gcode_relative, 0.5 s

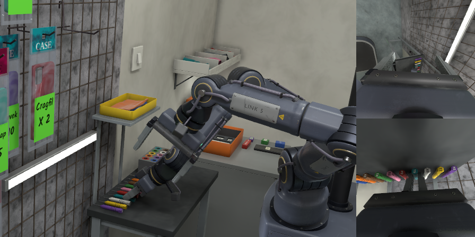R 596 135 17, 70 5 -71, -7 100 0, 11. L 372 432 290, 50 -2 -87, 86 7 50, 110. Base. Camera -66 1416 713, 36 -89 -28, -91 -40 10

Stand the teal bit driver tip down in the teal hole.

T1 G91 G1 X-1.8 Y-0.3 Z11.8 A0.0 B0.0 C0.0 S8.0
